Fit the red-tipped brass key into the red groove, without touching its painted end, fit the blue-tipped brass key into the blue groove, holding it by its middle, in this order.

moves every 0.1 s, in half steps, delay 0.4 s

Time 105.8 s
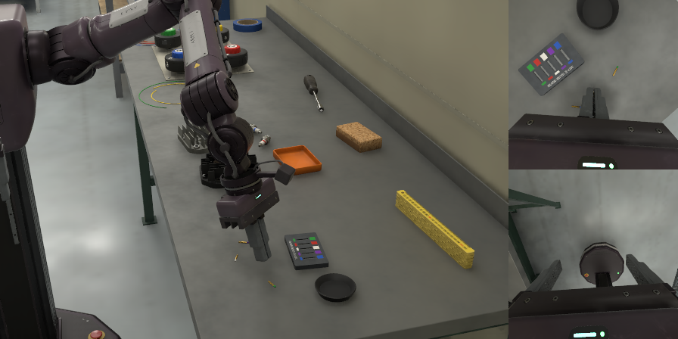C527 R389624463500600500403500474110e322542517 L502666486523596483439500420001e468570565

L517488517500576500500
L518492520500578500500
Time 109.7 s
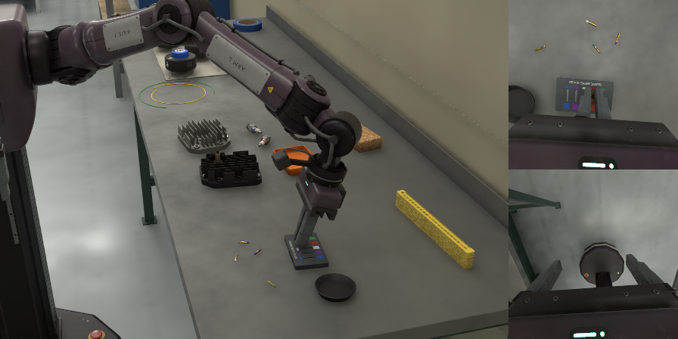C527 R389624463500600500403500474110e322542517 L518666499471596495484500599007e465576549

L450478498515448463500e455428505
L443488497519444461500e464454497
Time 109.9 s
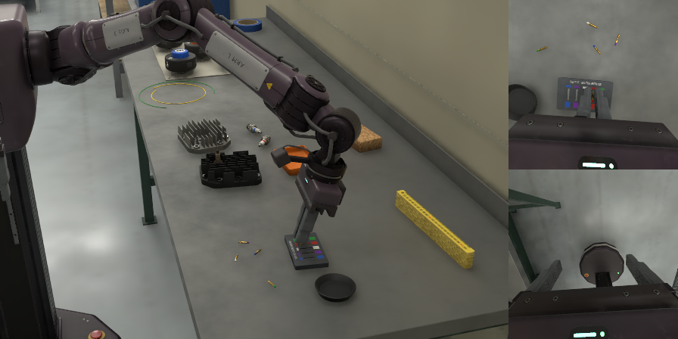C527 R390624463500600500403500474110e322542517 L517664499475597495480500598007e464572551

L444502499525444463500e479488478
L454516499527450470500e490516456
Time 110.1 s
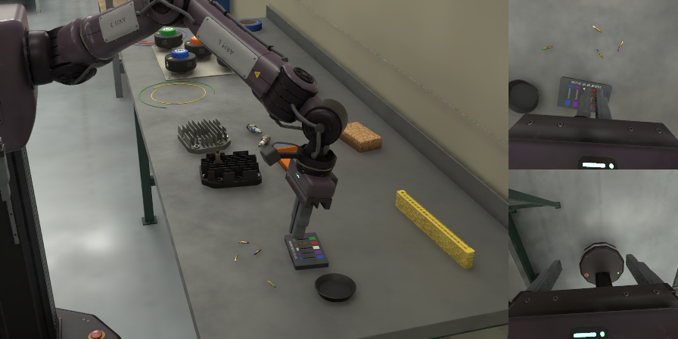C527 R389624463500600500403500474110e322542517 L514662499485599495466499594014e460564552

L464524499525456476500e493532442
L477524499518468484500e496536448
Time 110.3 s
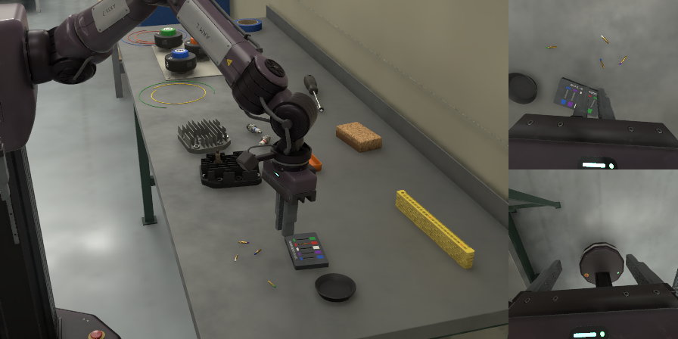C527 R389624463500600500403500474110e322542517 L508660498501600500446500584014e456557553

L487516500512480492500e500534462
L492506504507490495500e501524477
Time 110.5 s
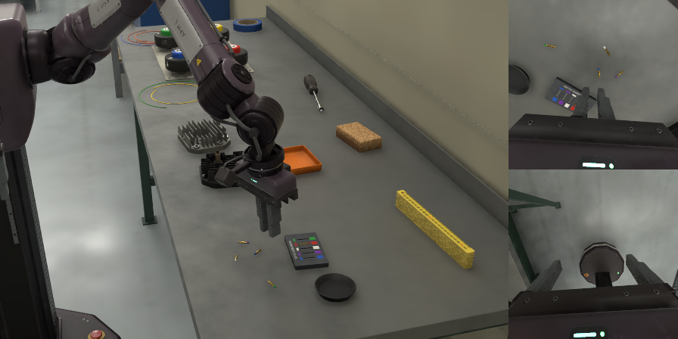C527 R389624463500600500403500474110e323542517 L503662498512599511431500572014e454558549

L496500505e500512487
hold
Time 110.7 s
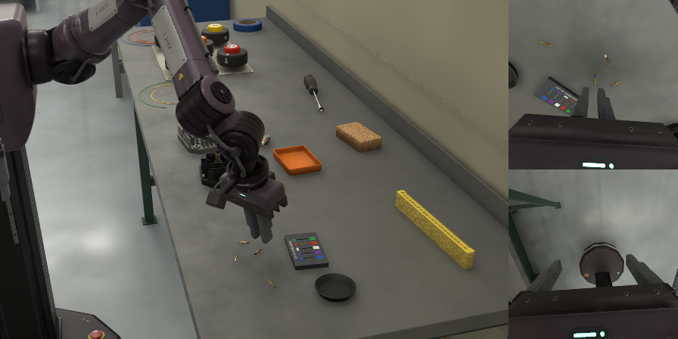C527 R390624463500600500403500474110e323542517 L500665498516597520422500562014e454561544

hold
hold
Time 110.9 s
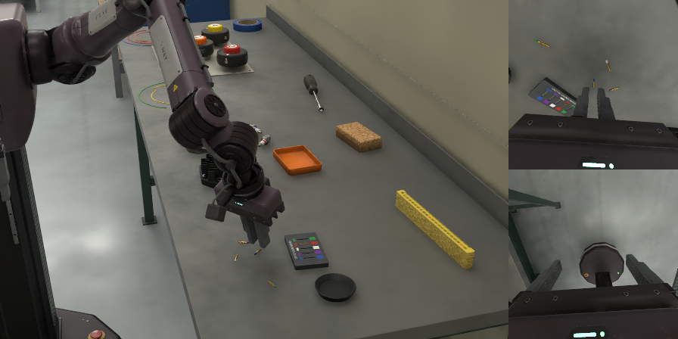C527 R389624463500600500403500474110e322542517 L500666498517596524419500559014e454564543

hold
L500498500
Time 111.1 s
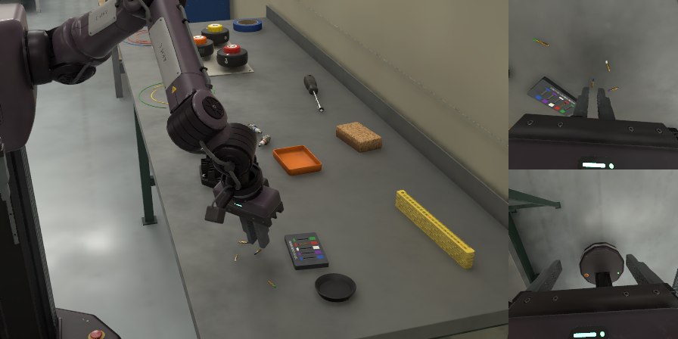C527 R389624463500600500403500474110e322542517 L500666498518596524419500559014e454564542

hold
hold
hold
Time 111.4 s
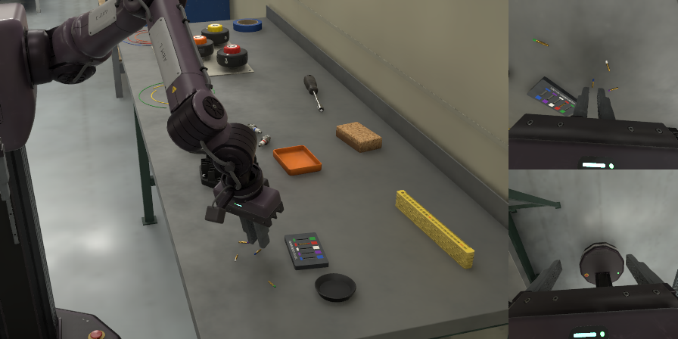C527 R389624463500600500403500474110e322542517 L500666498518596524419500559014e454564542

L499508502
L499518502e509522492
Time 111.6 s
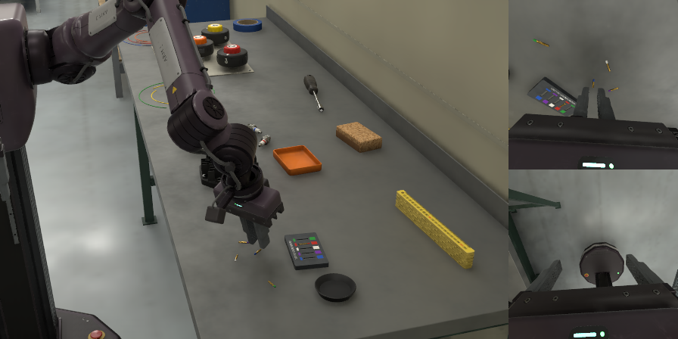C527 R389624463500600500403500474110e322542517 L500666498517596524419500559014e454564542

L496516502e512524494
L496508502e508516496
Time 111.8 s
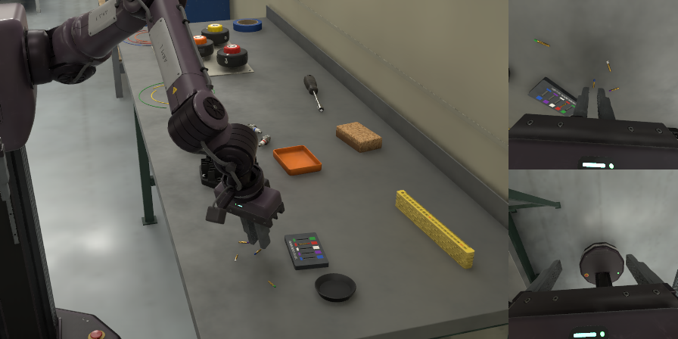C527 R389624463500600500403500474110e322542517 L500666498517596524419500559014e454564542

hold
L497500503
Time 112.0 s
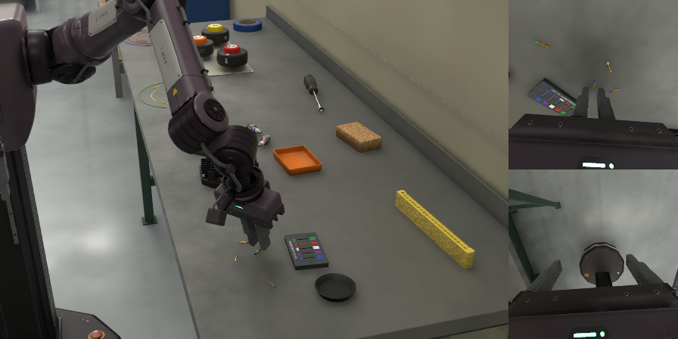C527 R389624463500600500403500474110e322542517 L500667498518596524419500559014e454564542

R496498502 L497498503500500500486
hold
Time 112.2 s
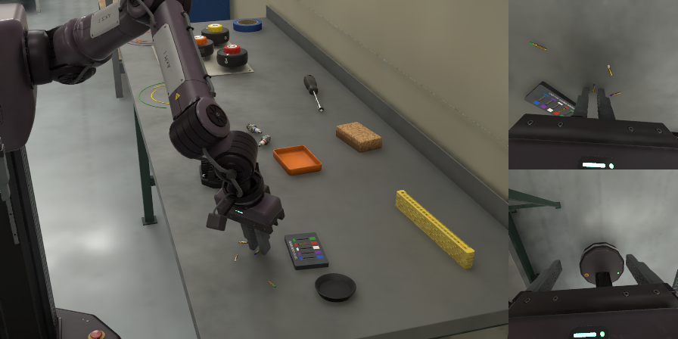C527 R389624463500600500403500474110e322542517 L500669498517596524419500559014e456567542

hold
hold
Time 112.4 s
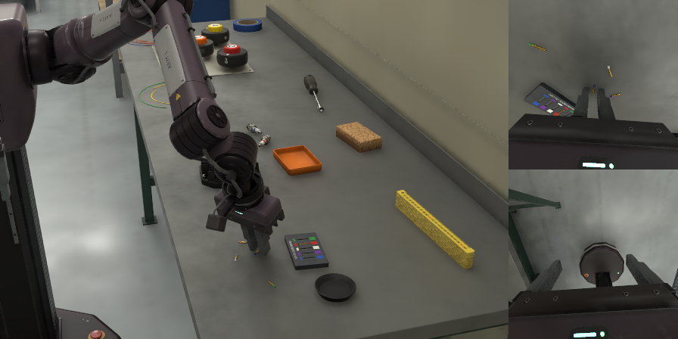C527 R389624463500600500403500474110e322542517 L500669498518596524419500559014e456567542

hold
hold
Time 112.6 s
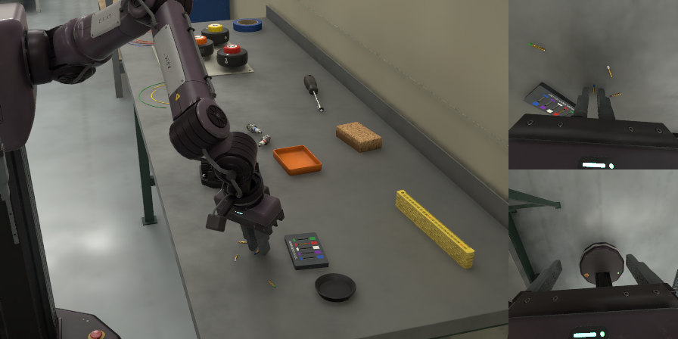C527 R389624463500600500403500474110e322542517 L500669498517596524419500559014e456567542

hold
hold
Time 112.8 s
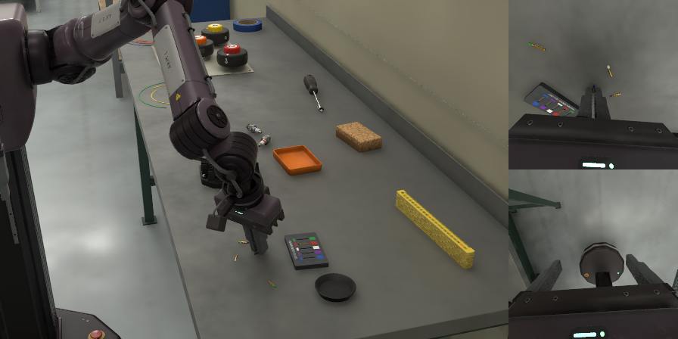C527 R389624463500600500403500474110e322542517 L500669498517596524419500559002e456567542

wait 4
L497490503
L499480502500502500500e503504503
L506472499500514500500e505502507
L518468494500526500500e505502507
